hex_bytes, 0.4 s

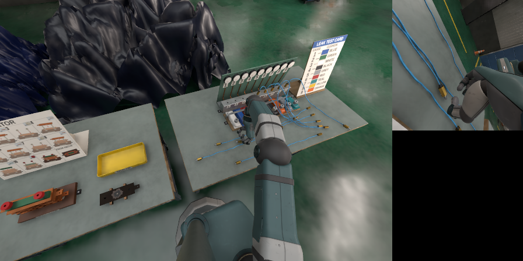R 268 719 355, -39 92 -6, 32 8 -94, 9, tips 18 30 107, 18 64 108, 6 43 74. Base. Head 70 60. Camera 1565, 0 87 50, 100 0 0

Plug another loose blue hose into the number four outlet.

93483895480C7FF822E7C800800800800800800800800800800800800800800
